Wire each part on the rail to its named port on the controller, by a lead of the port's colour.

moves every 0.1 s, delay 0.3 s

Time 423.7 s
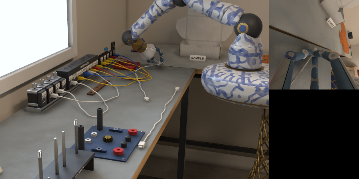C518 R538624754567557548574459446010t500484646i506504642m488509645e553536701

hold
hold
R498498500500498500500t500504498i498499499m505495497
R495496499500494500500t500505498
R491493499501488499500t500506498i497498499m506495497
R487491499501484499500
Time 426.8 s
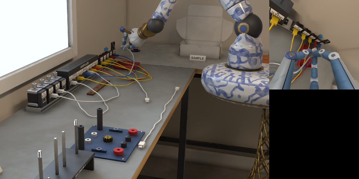C518 R489599728443551565548457576009t500485646i506503642m487509646e570499683

R480504448499485500500t501504498i506504503m502492497
R480505449499485500500t501505498i504503502m503491497
R480505448500485501500i502501501m503492497
R480506448500487500500
R480507448499490499500m505493497
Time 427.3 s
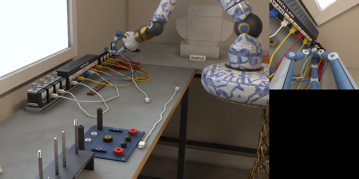C518 R477600703427551546524457587009t500485646i505503642m487509646e567500681

R481510448498493499500t501505498
R482513448498496499500t501505498
R482515449498498499500t501505498
R482516449498499498500
R483516454498499498500e480520480
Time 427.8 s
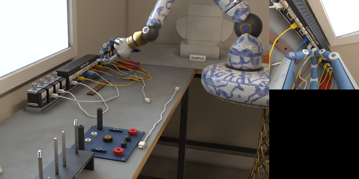C518 R465605673420552529506458591011t500484646i507504643m486508646e557506672

R484516463498499498500
R484518478498499498500t501506497
R484518490498499498500t501505498
R488514499t501506497i499499499m507493496
R492509502t501508496i497498498m508492495
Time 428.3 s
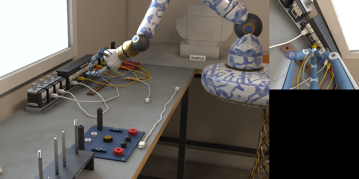C518 R456614650421556526503461592011t500484646i507504643m486508646e547516662

R496504502499500500500t501505498i501500500m505494497
R499501501t501505498i501501501m504493497
Rm507495496
Rm507495497
hold
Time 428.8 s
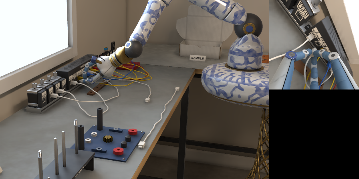C518 R451619650422557525502462593009t500485646i506503642m486509646e544521662

hold
R494498499500499501500
R488497498500498502500
R488498499
R492499501
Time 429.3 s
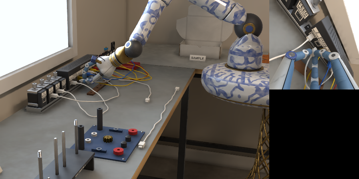C518 R451619650422557525502463593010t500485646i507504643m488510646e544521662

R495499501
R496499501
R498500501
R499501502
R499502503497500501500t500506498i498499499m507493496
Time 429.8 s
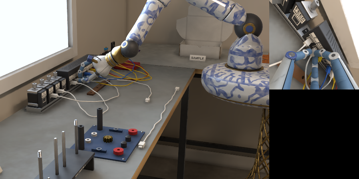C518 R446618649420556523501463593010t500485646i507504643m488510646e543523662

R498501502496500501500t500508497i496498498m508492495
R498499501502500500500t500509496i495497497m510491494
R497498500507500498500t500510495i495497497m511490493
R497499500504500499500t500511495i495497497m512489492
R498500502499500501500t500512494
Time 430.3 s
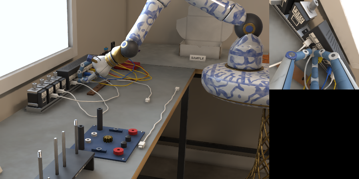C518 R446619650420556521501466594008t500485646i505503642m489510646e543523663

R499501503497500501500m512488492
hold
R498500501
hold
hold
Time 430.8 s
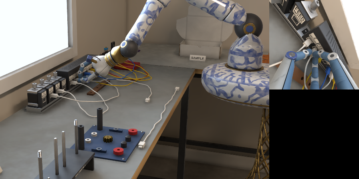C518 R446619650421556523500463593006t500485646i503502641m490510645e543523662

R498502502493500503500
R497503503488500504500
R497501503491500503500
R497498501499500501500i496497497m513488491
R497498499507500498500
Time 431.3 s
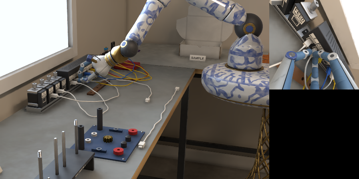C518 R446619650419556519501469595006t500485646i503502641m489510645e543524666

R497501499511500497500
R497500499508500498500
R498499501502500500500
R498498502497500501500
R498500502495501502500
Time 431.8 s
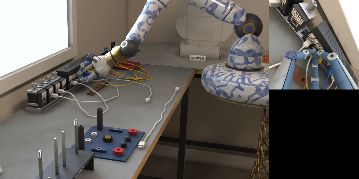C518 R445619650420556521500466594005t500486645i502501640m490510645e543523663

R498501501496501501500
hold
hold
R500500499499500501500
R502500498
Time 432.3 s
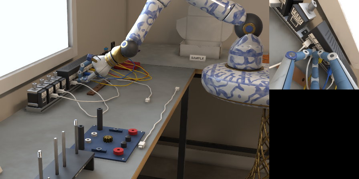C518 R445619650420556520501468595005t500486645i502501640m490510645e543523664

R505500498
R508500497t500508497i500501501m508491495
R512501497
R514502496m508490495
Ri499500499
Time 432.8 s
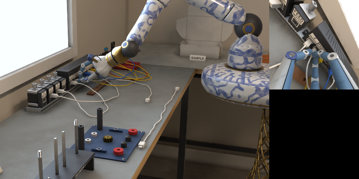C518 R446619649419556519501469595005t500486645i502501640m490510645e543523664

hold
R499500500
hold
hold
hold
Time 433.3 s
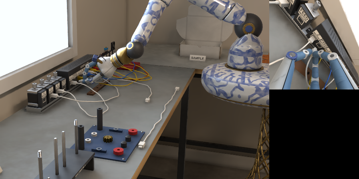C518 R451619648419556519502469595006t500486646i503502641m490511646e544521665

hold
R494499503502502500500
R489499506505503501500
R489500505504503501500
R492500503
R495499501
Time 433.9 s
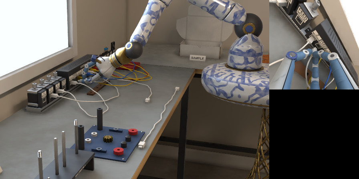C518 R448619649419555523504466594006t500486646i503502641m490511646e543523663

R496498500
R498500501
R498501503t500509496i499499500m510490494
R498501502t500511495i497498499m511489493
R497500501i496497498m513488492
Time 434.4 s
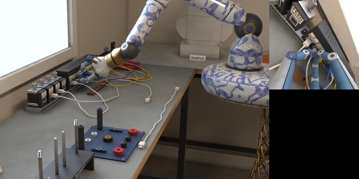C518 R446619650420554525505465593006t500486646i503502640m490511646e543524662

R496501501496500501500t500512494i495497497m514487491
R496502502494500502500t500512494i495497497
R496501502498500501500
R496500501504500499500
R496500500505500499500
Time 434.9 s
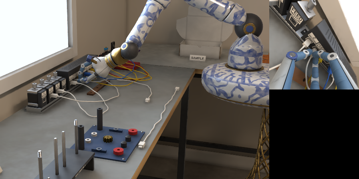C518 R445619650419554523505468595005t500486646i502501641m490511646e542524662

hold
hold
R497501501501500507500t500513493i494496496m516486489
R498502501501500514500t500514493i493496496
R498503501501500517500m517486488
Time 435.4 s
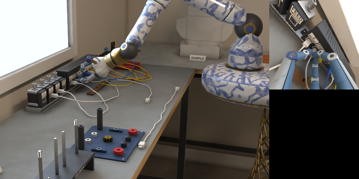C518 R445619650420554524505465594005t500486646i502502641m490511646e542524662

R498502500499500517500
R498504500495500513500
R497505501492500508500
R497501502495500503500
R496497501501500500500
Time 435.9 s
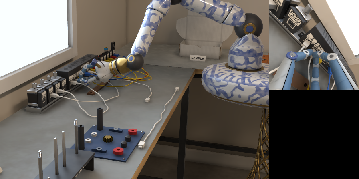C518 R446620650409534524514468594004t500487645i501502641m491511646e539532664

R495499500510500498500
R495503499514500497500
R496501499
R496497501501500500500
R496500503493500502500
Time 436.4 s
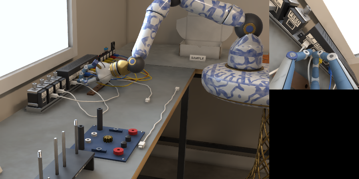C518 R445620650409532526514465592004t500487645i501501641m491511645e539532663

R497504503490500503500
R497502502495499502500
R496499501501499500500
R496498501
R496499501501500500500
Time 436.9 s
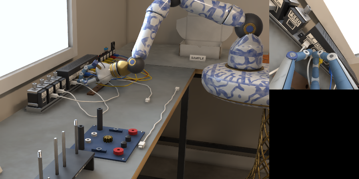C518 R445620650409533525514469594004t500487646i502501641m491511645e539533663

hold
hold
hold
R496502503495500502500
R496504503491500503500
R496502503494500502500
